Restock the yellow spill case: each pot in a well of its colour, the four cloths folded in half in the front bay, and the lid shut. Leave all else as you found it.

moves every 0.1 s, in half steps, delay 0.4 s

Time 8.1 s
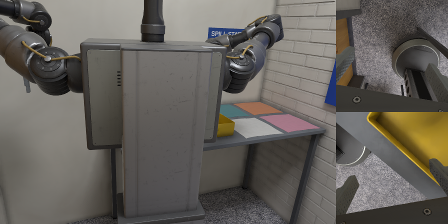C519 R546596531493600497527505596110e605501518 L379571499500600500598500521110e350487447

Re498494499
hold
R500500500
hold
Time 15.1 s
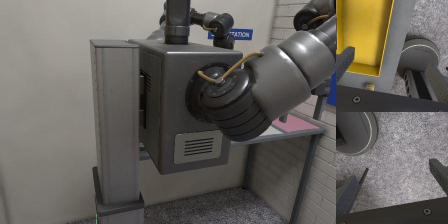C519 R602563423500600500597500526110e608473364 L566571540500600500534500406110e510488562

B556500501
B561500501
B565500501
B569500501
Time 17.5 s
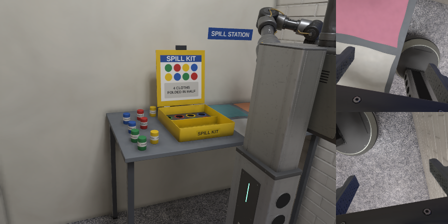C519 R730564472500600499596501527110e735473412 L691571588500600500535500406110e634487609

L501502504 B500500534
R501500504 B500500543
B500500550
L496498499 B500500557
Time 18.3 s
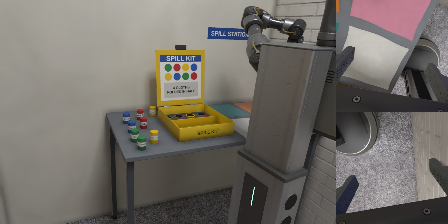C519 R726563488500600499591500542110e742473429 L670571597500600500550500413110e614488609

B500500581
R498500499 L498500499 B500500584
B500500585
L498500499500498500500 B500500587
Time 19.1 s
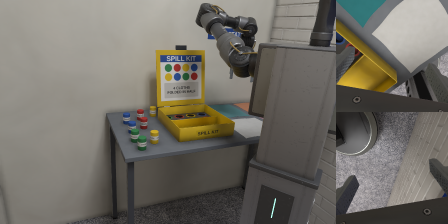C519 R704564531500600499563500578110e744473482 L605571603500600500583500444110e551488591

B500500574
B500500569
B500500563
L502500501 B500500556
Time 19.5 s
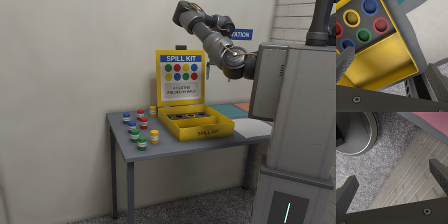C519 R685564548500600499543500590110e735473511 L571571595500600500594500466110e521488569

B500500548
B500500541
R503500499 B500500533
L502498501 B500500525
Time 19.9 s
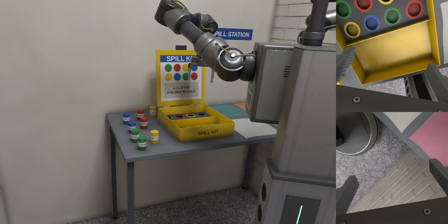C519 R666564558501600500524500597110e723473533 L546571582500600500599500485110e502488546

R503498499 L502498501500502500500 B500500516
L504498501
R504500499
hold
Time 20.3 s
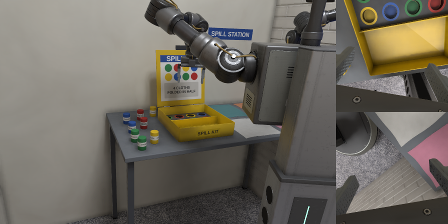C519 R655564562501600500513500599110e713473544 L533571572500600500600500496110e492488530

hold
hold
hold
L489506502502500501460
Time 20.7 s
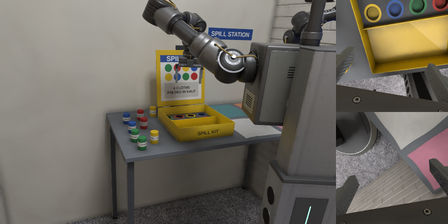C519 R654563563500600500511500599110e711473547 L531571571500600500600500497110e490488526

L478512507504498501460
L464518512506496500460
L450524516508496501460
L433532520510494502466
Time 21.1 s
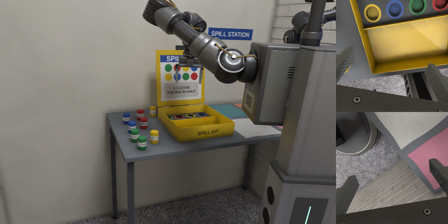C519 R654563563500600500511500599110e711473547 L531571571500600500600500497110e490488527

L423538523513492500500
L418542526513492500500e464542470
L416544527514492503500e467542469
L414542526514492503500e464558470
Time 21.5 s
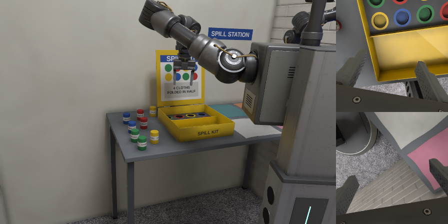C519 R654563563500600500511500599110e711473547 L523575574500600505600500500069e486492524

L414542526514492503500e465568473
L413542528515492501500e470564472
L413544528516492502500e474562472
L413544528516492504500e478558473
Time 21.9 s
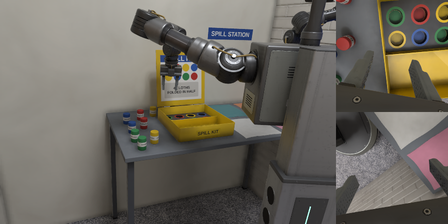C519 R654563563500600500511500599110e711473547 L505584580499599514600500506056e479501519

L416542527514492503500e484552479
L424542528515492501500e487548483
L433544527514492503500e490540486
L449546524510494502500e496528499
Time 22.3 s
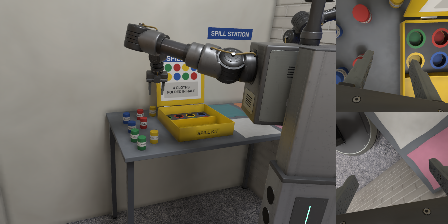C519 R654563563500600500511500599110e711473547 L487593586497597524599500512056e472514513

L467546522506496500500e500522506
L479544522e504522518
L486548521e506520524
L493550521e508512524
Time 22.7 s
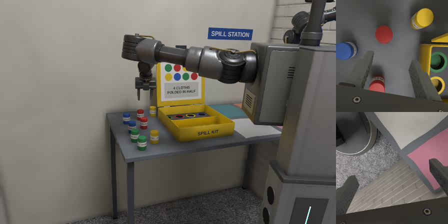C519 R654563563500600500511500599110e711473547 L472603591494595532599500517056e470524510

L495552519
L496548518
L498546516
L499540515
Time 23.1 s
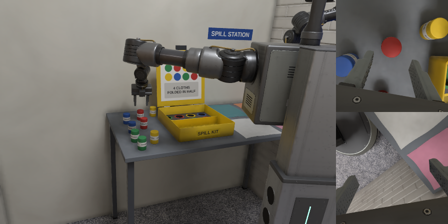C519 R654563563500600500511500599110e711473547 L467613595494594533598499518056e470529513

L498530510
L500516506
hold
hold
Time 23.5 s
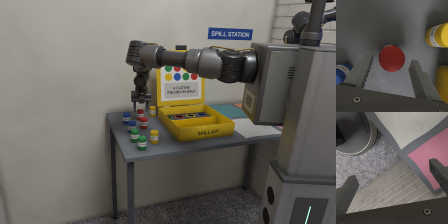C519 R654563563500600500511500599110e711473547 L467623599494594533598499518056e473532519

hold
hold
L500500500500500500497
hold
hold
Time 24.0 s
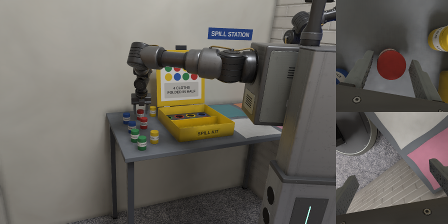C519 R654563563500600500511500599110e711473547 L467626600494594534598500518056e474533522

L500500500500500500497
L500500500500500500497
L500500500500500500497
L501498498500500500497
L501498498500500500497
L500500500500500500497
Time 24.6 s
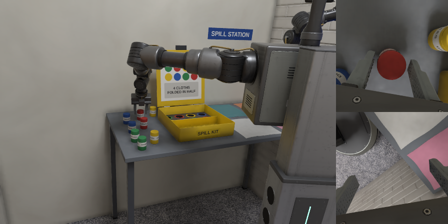C519 R654563563500600500511500599110e711473547 L466626600494594534598499518052e474533522

L500500500500500500497
L500500500500500500497
L500498500500500500497
L502500501500500500497
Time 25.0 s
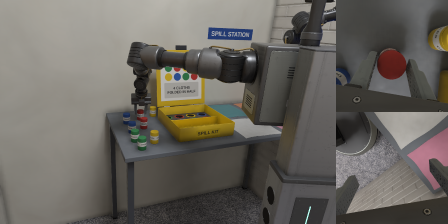C519 R654563563500600500511500599110e711473547 L466626600494594533598499518046e474533521

L502500501502500501497
L500500500500500500497
L500500500500500500497
L500500500500500500497
